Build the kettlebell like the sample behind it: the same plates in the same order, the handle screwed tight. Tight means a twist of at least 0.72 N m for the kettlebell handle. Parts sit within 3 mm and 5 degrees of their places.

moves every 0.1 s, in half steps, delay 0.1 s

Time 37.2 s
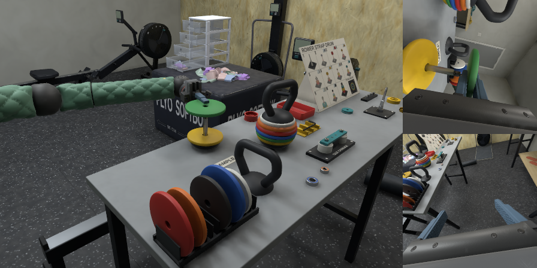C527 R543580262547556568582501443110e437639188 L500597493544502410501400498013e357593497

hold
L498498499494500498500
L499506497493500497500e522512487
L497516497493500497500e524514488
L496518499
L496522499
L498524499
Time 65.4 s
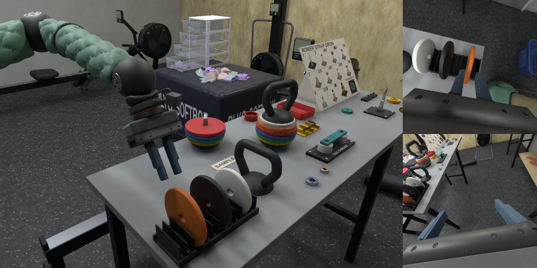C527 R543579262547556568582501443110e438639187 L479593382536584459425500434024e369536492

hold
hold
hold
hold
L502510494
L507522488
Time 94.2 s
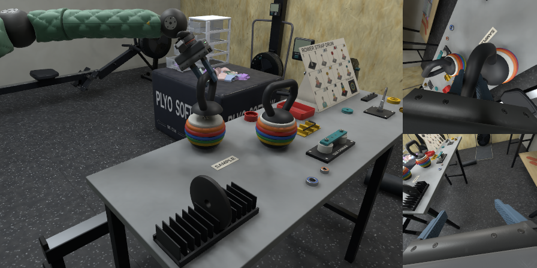C527 R543580262547556568582501443110e437639187 L503576487555581480424559527026e345535502

L493504502
L493506502
L494506500
L496508500
L496504500
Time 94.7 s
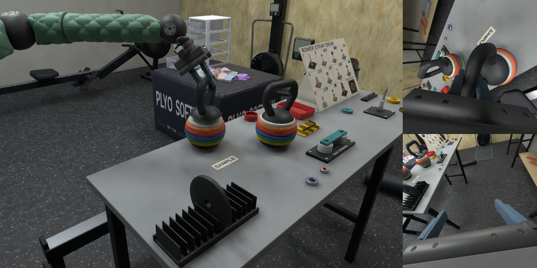C527 R543580262547556568582501443110e437639187 L503580487555581480424559527027e345538503

L495496502e514504497
Le515500495
hold
L497494503
L497494503500504500500
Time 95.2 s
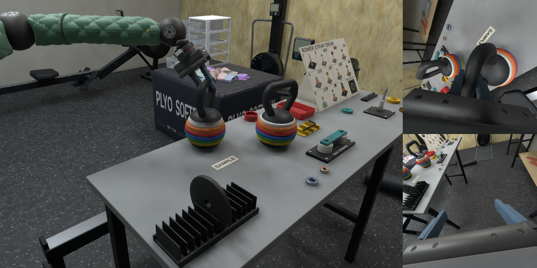C527 R543580262547556568582501443110e437639187 L503581486556581480424559527027e345537503

L495494502500516500500
L496494500500530500500
L494494500500538500500
L494494500501538498500
L496494500501536498500
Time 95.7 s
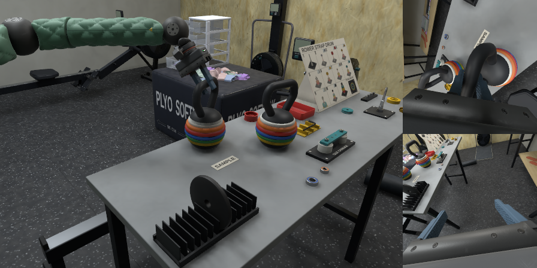C527 R543580262547556568582501443110e437639187 L502581486549581468432559544027e348544503

L498502499501536498519
L497502501501522498500
hold
hold
L496498499
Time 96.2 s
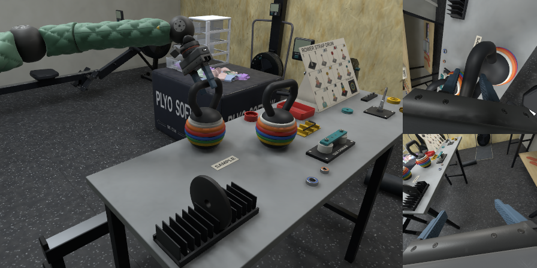C527 R543580262547556568582501443110e437638187 L502581486542581459443559557046e352547502

L490486505e508494497
L482472512e501488498
L475454520e498484499
L470444527501500503488
L471456530507500509500
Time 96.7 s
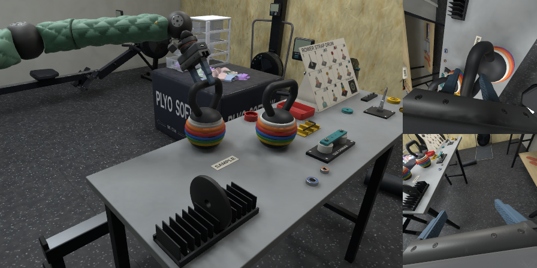C527 R543580262547556568582501443110e437639187 L498575489542581459442559557046e349542502

L477476527513500516472
L484498524520500521500
L490508522525500525488
L492514521527500525500
L493514519525500525495
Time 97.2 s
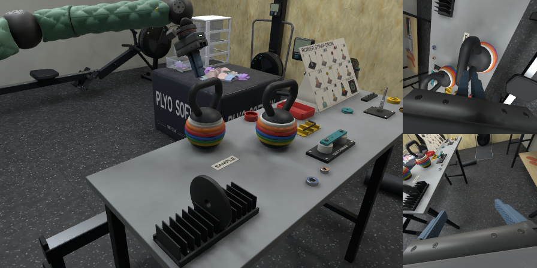C527 R543580262547556568582501443110e437639187 L494572496527593474434537565003e354533498

L497518518525500525500
L502518516525500525500e564474462
L506518513524500522500
L505512510519500518500
L502510507512500513500
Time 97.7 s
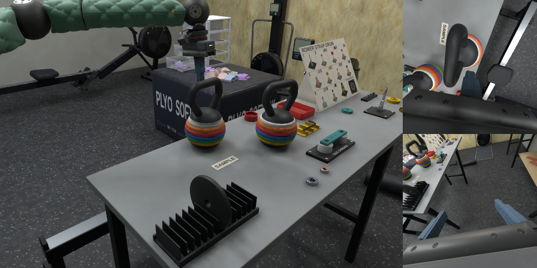C527 R543580262547556568582501443110e437639187 L495578501505600495429507570000e366526491

L500504504508500507500
hold
L497496501502500501500
hold
hold
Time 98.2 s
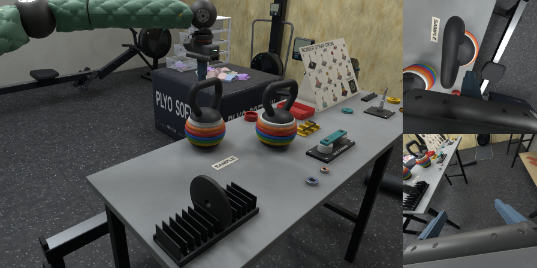C527 R543579262547556568582501443110e437638187 L496579502500600501429499570000e369525489

L511500498500496500500
L525500497500490500500
L537500493500488500500
L546498486500488500500
L552498466500488500500
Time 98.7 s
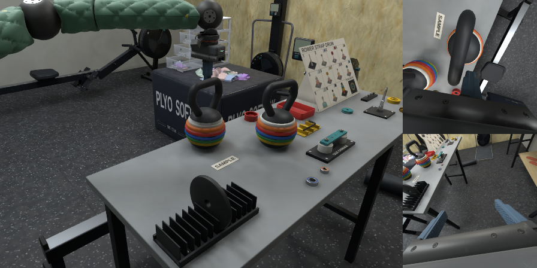C527 R543580262547556568582501443110e437639187 L503579501499600500424499565000e378526484

L552498443501488498500
L534498423501488498500
L507496415501488498500e517490483
L473494419498488499500
L445494432498488499500
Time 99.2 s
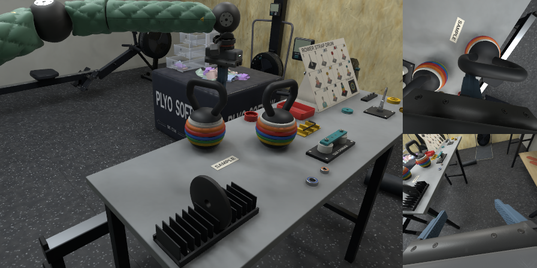C527 R543580262547556568582501443110e437639187 L511580483500600501417499556000e382524480

L426496459500488500500
L414496484500488500500
L416498517498488499500
L426498542498488499500e445498530
L447498565499488502500
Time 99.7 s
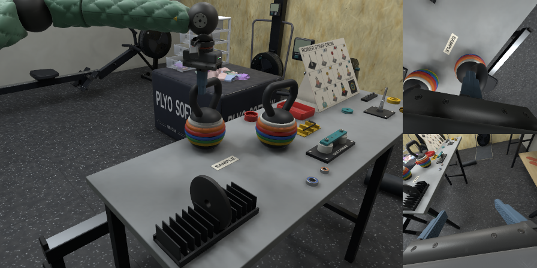C527 R543579261547556568582501443110e437639187 L492580478500600500411500546000e363520491

L471496581499488502500
L503498582499488502500
L531500576500488500500
L556500556500488500500
L573498534500488500500
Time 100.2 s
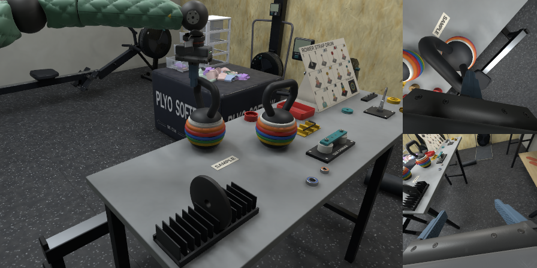C527 R543579262547556568582501443110e437638187 L491580498499600500406500535000e367524490

L579496500503488499500e599518444
L577496474503488499500e595510438
L559496446501488498500
L540496425501488498500
L508496417501488498500
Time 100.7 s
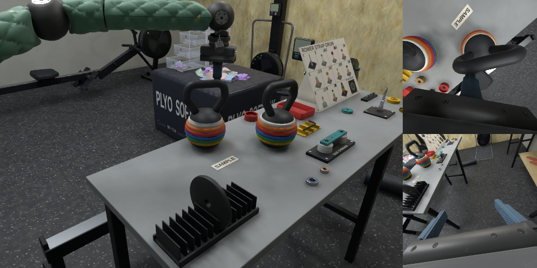C527 R543580262547556568582501443110e437638187 L511580493499600500403499524000e385525478

L479496415501488498500
L452496430500488500500
L431496452500488500500
L417498481498488499500e442484533
L413498509498488499500
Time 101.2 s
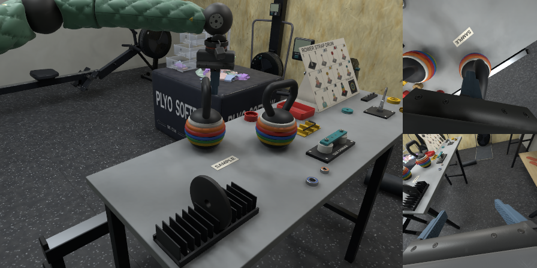C527 R543580262547556568582501443110e437638187 L501580475500600501401500513000e371518485

L423496539499488502500
L440496562499488502500
L468498578498488499500
L496498584500488500500
L527498579499486502500
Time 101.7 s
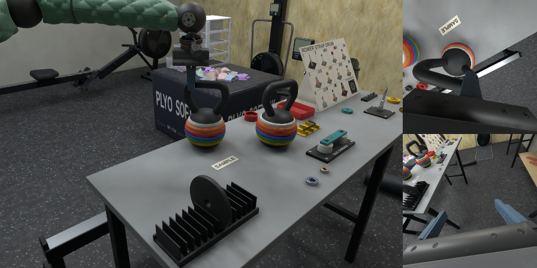C527 R543579261547556568582501443110e437638187 L487580487500600500400500503000e360519492

L554498561500488500500e577520467
L572500536500488500500e593520452
L579496507502488501500
L578496476503488499500
L566498451501488498500
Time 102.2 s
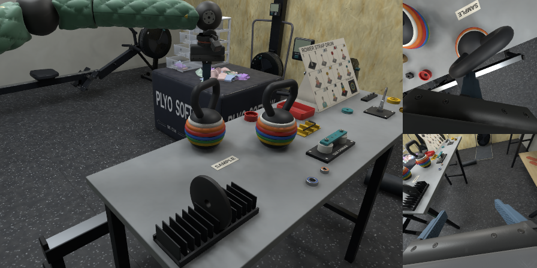C527 R543580262547556568582501443110e437639187 L504580500499600500401499489000e380524481

L542496430501488498500
L516496418501488498500
L485496417501488498500
L455496427500488500500e474478511
L430496447500488500500
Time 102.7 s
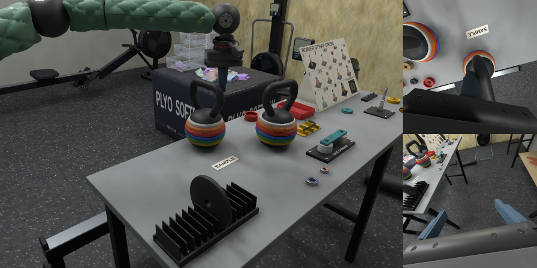C527 R543580262547556568582501443110e437639187 L509580480500600500403500478000e380519480

L418496475500488500500
L414496506500488500500
L421496534500488500500
L438498560497488501500
L461498575497488501500e477510515
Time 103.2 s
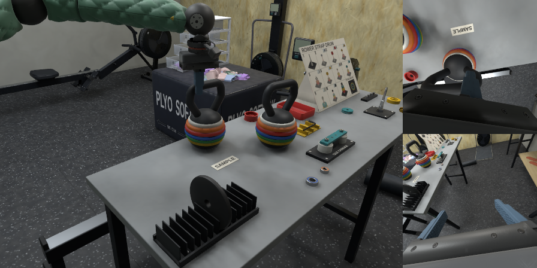C527 R543579261547556568582501443110e437638187 L489580480500600501406500467000e361516490

L482498568499488502500
L498498551500488500500
L507498533500488500500
L505496521502488501510
L501484509502492501508
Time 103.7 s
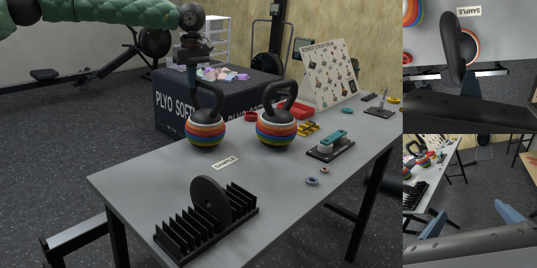C527 R543580262547556568582501443110e437639187 L487580493500600499410499457000e360517491

L500468500501498498531
L509446488
L521440478500500500540
L538460474500500500534
L551486474500500500518
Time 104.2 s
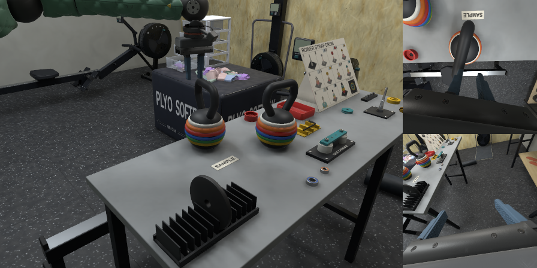C527 R543579262547556568582501443110e437639187 L491570491500600500411500454052e366513486

L538500485
L518498492
L503494497
L499494497
hold
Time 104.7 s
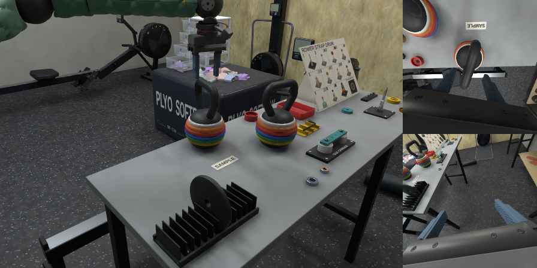C527 R543579262547556568582501443110e437639187 L499569488499600500411499454060e372514483

L500498500500500500503
hold
hold
hold
hold
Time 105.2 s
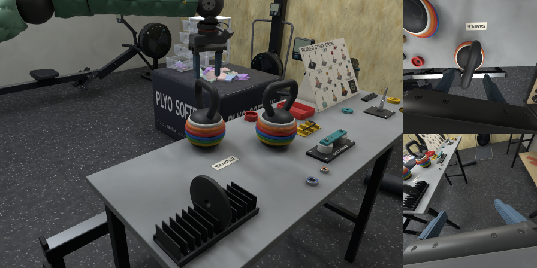C527 R543579262547556568582501443110e437639187 L499569488499600500411499454063e372514483

hold
L496510500501506498500e515508495
L496524500501510498490
L497540503500508500500
L497552503500504500487
L497546501
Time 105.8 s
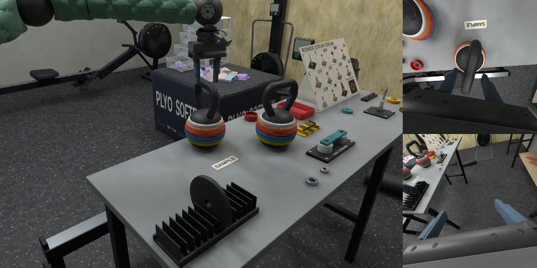C527 R543580262547556568582501443110e437639187 L499578488500600500409500459050e372518484

L496528499
L496512499
hold
hold
L496496500500500500460
L496498500500500500460
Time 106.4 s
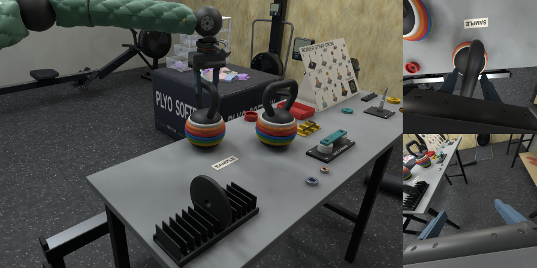C527 R543580262547556568582501443110e437639187 L499583488500600500409500459050e372520485

L497498501500500500460
L497496501500500500460
L498496499499500497473
hold
L496496500500524500500
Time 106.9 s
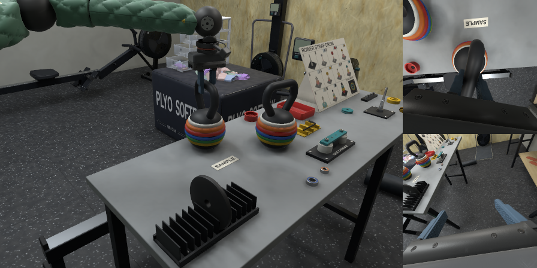C527 R543580262547556568582501443110e437639187 L499583488500600500409500459027e372520485

L496496500500568500500e516518498
L497496501501596498500
L497496501501604498500
L497496501501590498500e516520498
L500496500501568498500
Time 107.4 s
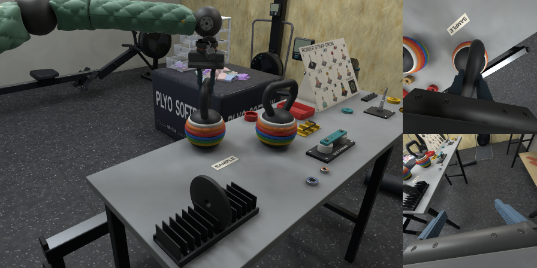C527 R543579262547556568582501443110e437638187 L499583488500600500405500531027e372524487

L500496500501546498500
L500496500501534498500
L500496500500526500500
hold
hold
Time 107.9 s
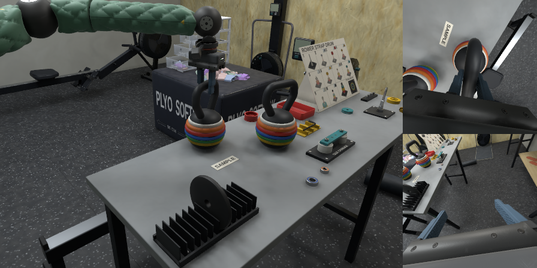C527 R543580262547556568582501443110e437638187 L499583489500600500419500559029e372525487

L499496497501508498540
L499496497501508498540
L499496497500506500540
L496496499500504500527
hold
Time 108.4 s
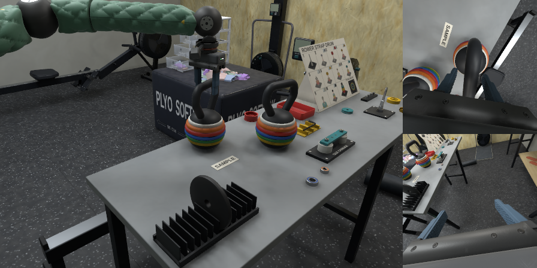C527 R543580262547556568582501443110e437639187 L499583488500600500421500561072e372525487

hold
L497494501
L497484501
L496468499
L496442499
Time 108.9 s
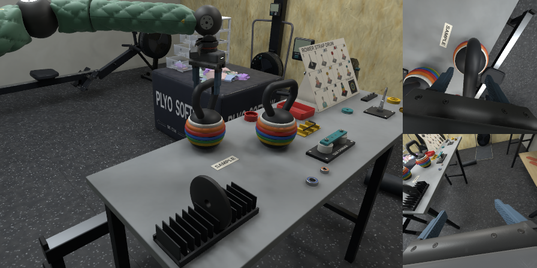C527 R543580262547556568582501443110e437639187 L499581488500600500421500561072e371524487

L494420498
L489412496503500493500e496462488
L480412490508500486500
L469428486512500479500
L465446484515500472500
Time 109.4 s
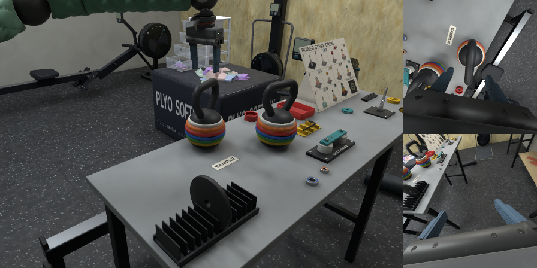C527 R543580262547556568582501443110e437639187 L497560487508600504421503562072e363512488

L465460484514500469500
L466466483513500473500
L470468482513500477500
L476474484510500480500
L482480491506500485500
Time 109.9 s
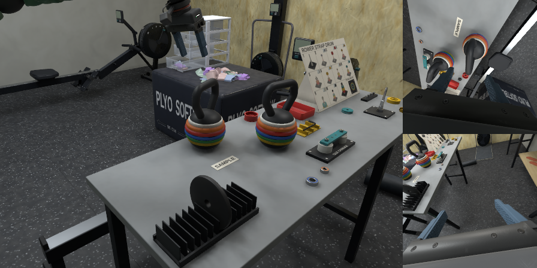C527 R543579262547556568582501443110e437639187 L488550482532593518424515563072e344507493

L488488498503500493500
L494494498501500496500
hold
hold
L496496500
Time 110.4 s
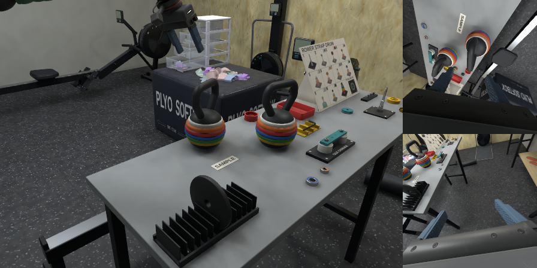C527 R543580262547556568582501443110e437638187 L487548481538591520424518563072e342507494

hold
hold
hold
hold
hold
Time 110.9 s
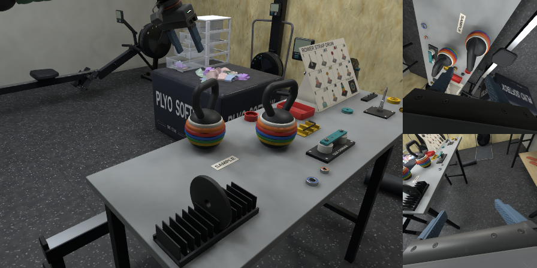C527 R543579262547556568582501443110e437638187 L487548481538591520424518563072e342507494

hold
hold
hold
hold
hold
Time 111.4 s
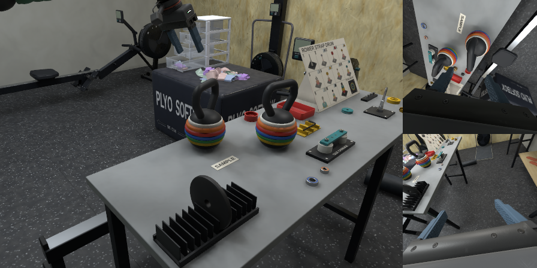C527 R543580262547556568582501443110e437638187 L487548481538591520424518563072e342507494

done
